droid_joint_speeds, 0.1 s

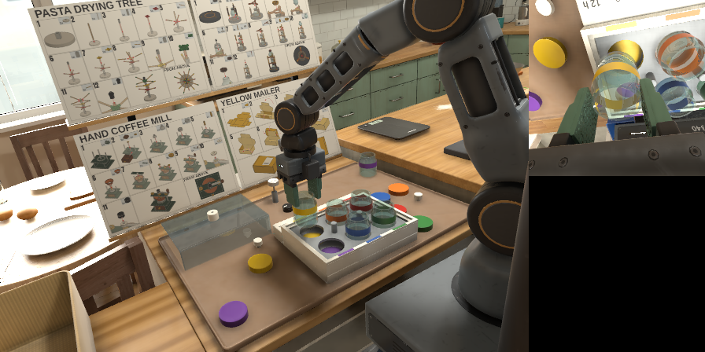R joints -20 15 114 1 51 19, 436 142 155, 0 1 -100, 2 -100 -1, 48. Torso joints 506. Base. Camera -220 528 552, 83 -38 -41, -46 -88 -13

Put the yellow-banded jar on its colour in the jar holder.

[0.08, 0.05, 0.13, 0.02, -0.19, -0.08, 0.55, 0.001, 0.000, 0.000, 0.00]
